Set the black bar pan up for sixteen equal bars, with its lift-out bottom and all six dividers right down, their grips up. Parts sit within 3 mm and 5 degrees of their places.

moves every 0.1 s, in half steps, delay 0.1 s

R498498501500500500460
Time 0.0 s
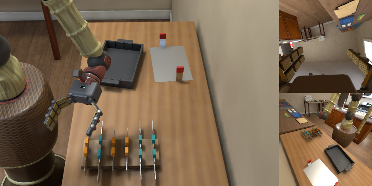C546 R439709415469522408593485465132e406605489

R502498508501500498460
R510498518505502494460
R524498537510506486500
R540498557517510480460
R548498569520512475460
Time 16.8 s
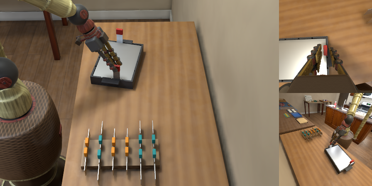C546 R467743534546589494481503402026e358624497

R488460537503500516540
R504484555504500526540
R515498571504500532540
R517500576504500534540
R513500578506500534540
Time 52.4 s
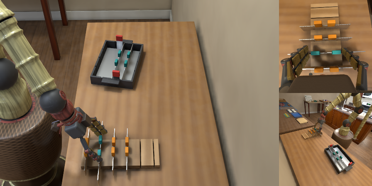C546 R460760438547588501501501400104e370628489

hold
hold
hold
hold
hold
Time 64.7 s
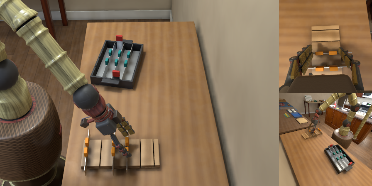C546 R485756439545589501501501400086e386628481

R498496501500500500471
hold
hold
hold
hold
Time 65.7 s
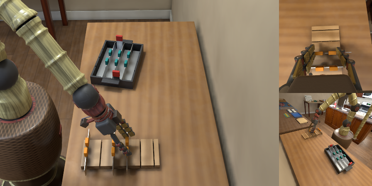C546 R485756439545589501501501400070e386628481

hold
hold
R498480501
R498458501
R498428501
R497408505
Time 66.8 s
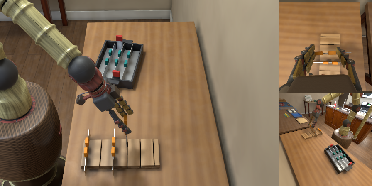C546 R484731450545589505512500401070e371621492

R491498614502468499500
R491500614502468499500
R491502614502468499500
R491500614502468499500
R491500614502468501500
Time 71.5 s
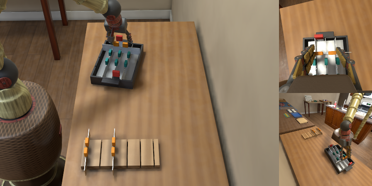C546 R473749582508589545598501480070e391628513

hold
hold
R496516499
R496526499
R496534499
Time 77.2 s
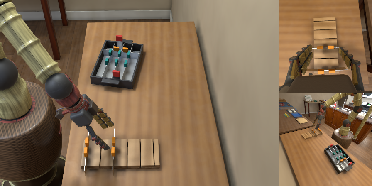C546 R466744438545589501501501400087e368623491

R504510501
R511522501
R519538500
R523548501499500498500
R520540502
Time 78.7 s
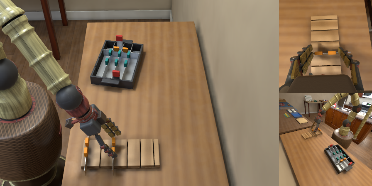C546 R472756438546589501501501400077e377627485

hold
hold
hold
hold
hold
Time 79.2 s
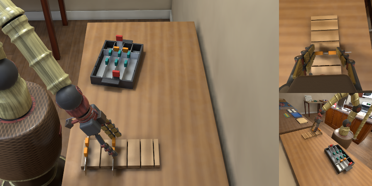C546 R472756438546589501501501400070e377627485

hold
hold
R499498502
R497498505
R497498505
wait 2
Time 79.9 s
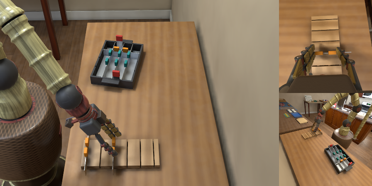C546 R472756439546589501501501400070e377627485

hold
R498482501
R498462501
R500430500
R499408504
R499402517500494500500
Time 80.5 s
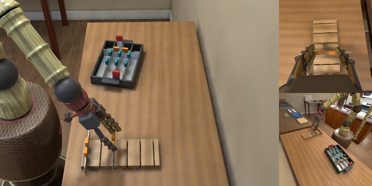C546 R472743439546589501501501400070e371623490

R498412534500488500500
R499444565500480500500
R499474594500472500500
R500492609500466500500
R498496611502466499500
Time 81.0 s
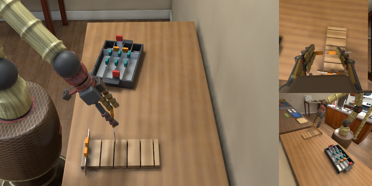C546 R472730458544589509521499402070e361621498

R497502612504466499500
R496502610504464499500
R498500609502464499500
R498500609502464499500
R498500611502464501500
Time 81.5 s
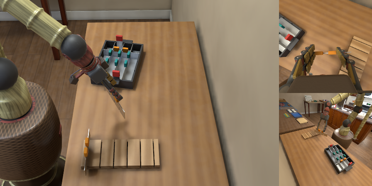C546 R471731488539589523551500414070e356621499

R498500611502464499500
R498500609504466499500
R496500610504466499500
R498500609502464499500
R498500609502464501500e535496498
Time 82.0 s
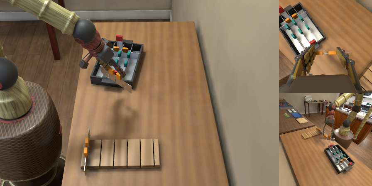C546 R471732519529589534576500435070e359621498

R498500609504466501500e539498503
R498500609504466499500e542500506
R498502609504464499500e545504511
R497500607504464499500e551506516
R497500606502466499500e552506520
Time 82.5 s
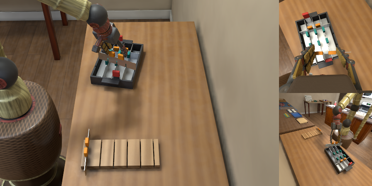C546 R470733549516589542593501463070e370621500

R497498599502468499500e551506524
R498500576504476501500
R498500547504486501500
R498496520502492499500
hold
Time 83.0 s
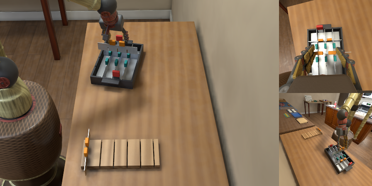C546 R470733566508589545598501481070e378622504

R498496499
hold
hold
hold
R499496496
R500496494
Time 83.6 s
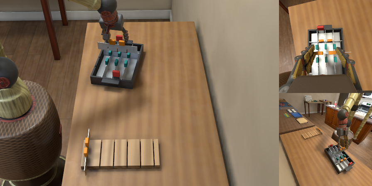C546 R470733566508589545598501481070e378622504

hold
hold
hold
R498508499
R496524501
R496540501
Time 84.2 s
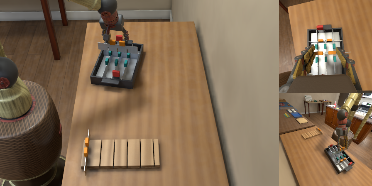C546 R470735566508589545598501481070e379623505

R498548499
R498540499
R497528497
R497520497
R497520497
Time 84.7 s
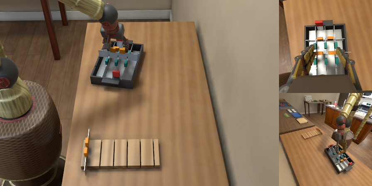C546 R470746567508589545598501481070e384625506

R498520499
R498526499
R498524499
hold
hold
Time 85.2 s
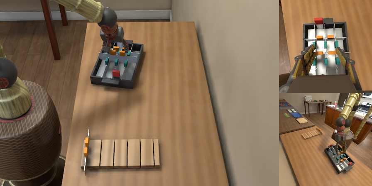C546 R470749567509589545598500481070e385626507

hold
R499522498
R499532498
R499540498499500502500
R499544498
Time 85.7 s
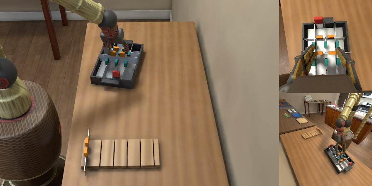C546 R470752567508589545598500481070e388627507

R499542498499500504500
R499536498
R498526499
R498522499
hold
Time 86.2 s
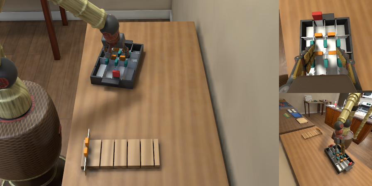C546 R470757567507589546598503481070e391629508

hold
R498526499498500501500
R498528499499500502500
hold
hold
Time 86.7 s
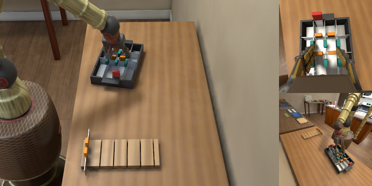C546 R470757567506588547598504481070e392629508

hold
R498512499498500501500
R500500500500500500514
R500496500
hold
hold
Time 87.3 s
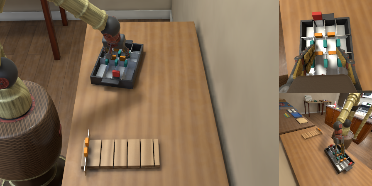C546 R471757567505588547598504481072e391629508

hold
hold
hold
hold
hold
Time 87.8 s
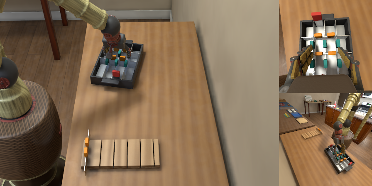C546 R471757567505588547598504481084e391629508

R499480498
R497460497
R496438495
R498430494500502500500
R501450496
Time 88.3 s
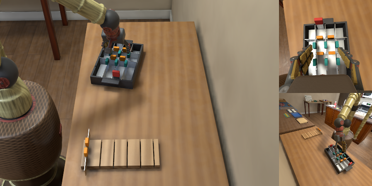C546 R470745566506588547598504481084e384625506

hold
hold
R495494485500504500503
R485480452500514500500
R477474419500524500500
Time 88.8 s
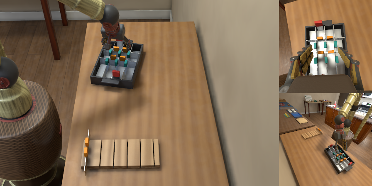C546 R470742562508588547597504476084e380624504

R473482399500528500500
R474494395498532501500
R476498392498534501500
R474500393498532501500
R473500391496532501500
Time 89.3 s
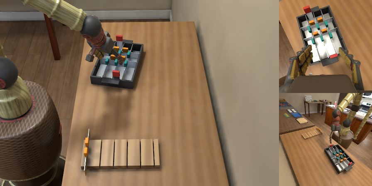C546 R463740534521588543586504449087e361622498

R473498391496534501500
R473498391496534501500
R473498391496534501500
R473500391496534501500
R472500389496532501500
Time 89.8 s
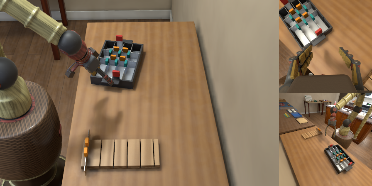C546 R456740505533588534566504425087e348622501

R472498389496532501500
R473498391494534502500
R473498391494534502500
R472498389496534501500
R472500389496534501500
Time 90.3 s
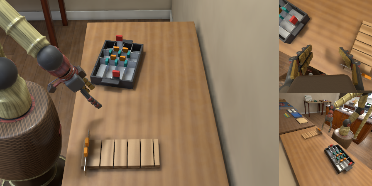C546 R450740476541589521540503408087e346623507

R473500391496534501500
R473498391496534501500
R498498499500500500500
hold
hold
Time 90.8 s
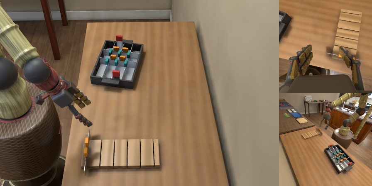C546 R447740464543589515528503404087e348623508

hold
hold
R501498496
R502500487500504500500
R501502470499510502500
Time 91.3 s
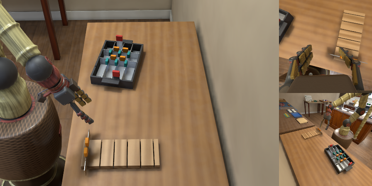C546 R447740463543589515527503404087e349623507

R502506445497520505500
R499512423498526507500
R490514411496526507500
R482512413496524507500
R480508435497518505500
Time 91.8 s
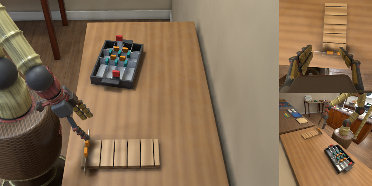C546 R446744443540592504506502400087e358622501

R483504459497512503500
R488502483
hold
hold
hold
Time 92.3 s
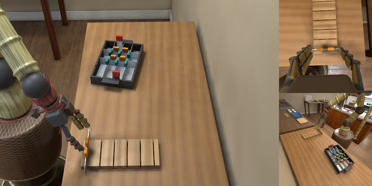C546 R444745438539592501501501400087e359622499

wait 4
R499496502
hold
hold
hold
R498510501
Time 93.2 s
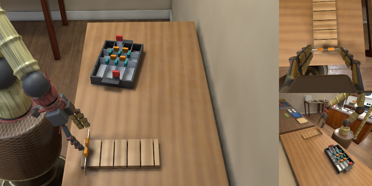C546 R444745438539592501501500400087e359622500

R500524500
R504538501
R508544500
R508536500
R508524500
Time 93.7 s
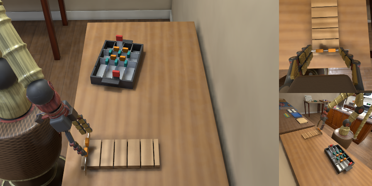C546 R446755438538592501501501400087e364623494

R504510501499500498500
hold
R496496501
R496496501500500500470
hold
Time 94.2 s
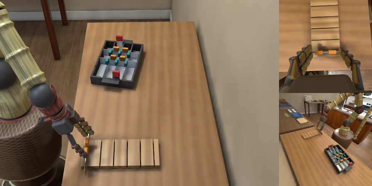C546 R447756438539592501501500400087e365624493

hold
hold
hold
hold
hold
hold
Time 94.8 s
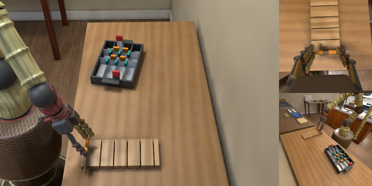C546 R447756438539592501501500400071e365624493

hold
hold
hold
hold
R498482501
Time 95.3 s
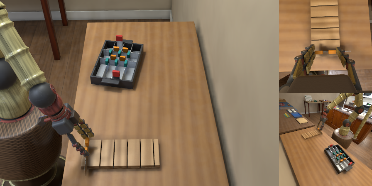C546 R447756438539592501501500400070e365624493

R498460501
R498432501
R502414506500498500500
R517420528500490500500
R533442553500482500500
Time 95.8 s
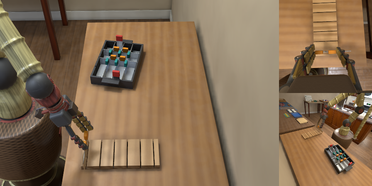C546 R447741439539592501503500400070e358621501

R548464575502474499500
R554476588502470499500
R554480594501466498500
R549482598501466498500
R539486601504464499500
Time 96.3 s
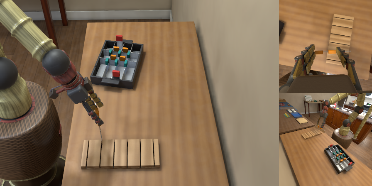C546 R461733461537592510528500404070e356620500

R532490605504462499500
R524492606503462497500
R516494606501462498500
R507498606502460499500
R501500606504460501500
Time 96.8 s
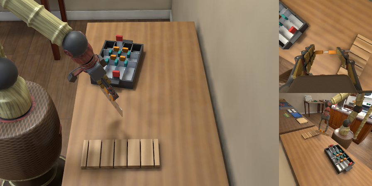C546 R468732490531592522559499419070e357620499

R499502605504462499500
R499502605502462499500
R497500606502460499500
R497500606504460501500
R498502603504462501500
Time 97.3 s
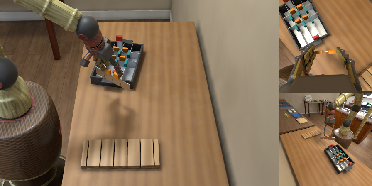C546 R467732519521593532584500445070e362620498

R498502603502462499500
R497502601502462499500
R496500595504464499500
R497500572504474501500
R499498544502482499500
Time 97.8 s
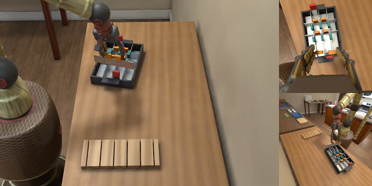C546 R467733546509592537597500476070e371621500

R498498520
R497496505
hold
hold
hold
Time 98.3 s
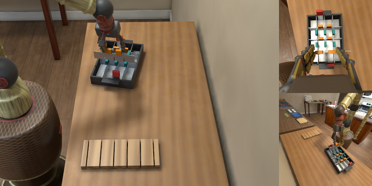C546 R467733550507592538598500481070e373621501

hold
hold
R499496496
hold
hold
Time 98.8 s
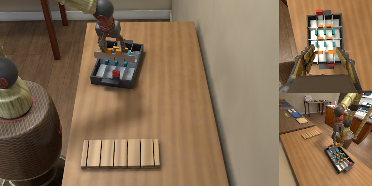C546 R467733550507592538598500481070e373621501

hold
R498510499
R496524499
R496540499
R498548499
R498542499502500499500
